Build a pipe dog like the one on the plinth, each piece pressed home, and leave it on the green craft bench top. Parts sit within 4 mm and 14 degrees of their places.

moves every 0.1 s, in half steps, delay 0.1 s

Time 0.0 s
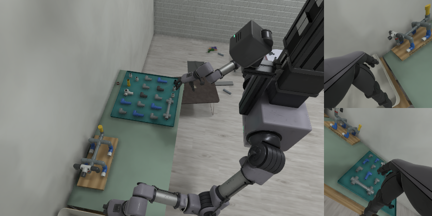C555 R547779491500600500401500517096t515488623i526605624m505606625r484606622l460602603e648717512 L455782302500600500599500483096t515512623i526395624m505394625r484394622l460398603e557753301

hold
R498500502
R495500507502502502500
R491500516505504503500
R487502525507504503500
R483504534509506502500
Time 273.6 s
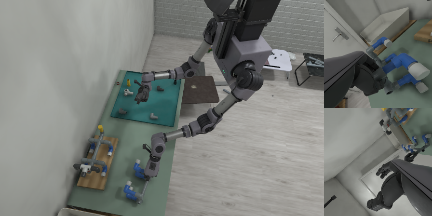C555 R473752459511410457468538413073t515503624i524590625m505591625r489540566l473538560e554772529 L488822357498600501533500595018t514471623i522438625m505437625r488457555l472460551e572767415

hold
L509524508502498498500
L511526508
L511528508
L510532510
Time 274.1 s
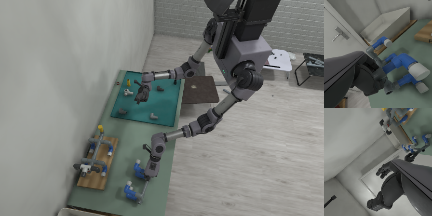C555 R473752459511410457468538413073t515503624i524590625m505591625r489540566l473538560e554772529 L488822357497600501532500595018t514471623i522438625m505437625r488457555l472460551e572767415

Lt507454474m500524487
hold
hold
L510526510
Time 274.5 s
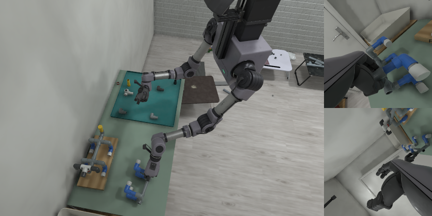C555 R473752459511410457468538413073t515503624i524590625m505591625r489540566l473538560e554772529 L488822357497600501532500595018t513471623i522438625m505437625r488457555l472460551e572767415

L509522508
L505514507500502498500
L501504506500504498500
L499502504502504498500
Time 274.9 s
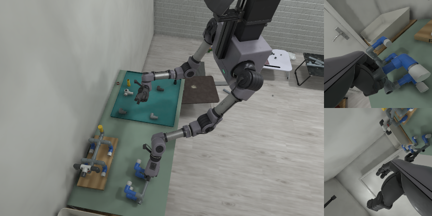C555 R473752459511410457468538413073t515503624i524590625m505591625r489540566l473538560e554772529 L488821357498600500533500595018t513471623i522438625m505436625r488457555l472460551e572767415

L500500502502504498500
L500500500
L500500500
hold
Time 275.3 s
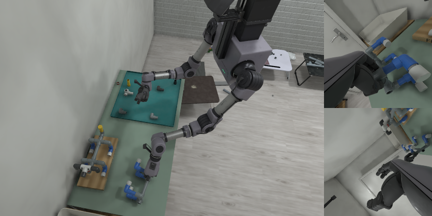C555 R473752459511410457468538413073t515503624i524590625m505591625r489540566l473538560e554772529 L488821357499600501535499594018t513471623i522438625m505436625r488457555l472460551e572767415

hold
R500500500 Lt504474491i499512496m500513495
Lt499500500i500501500m500501500
Lt500501500i500499500m500499500
hold
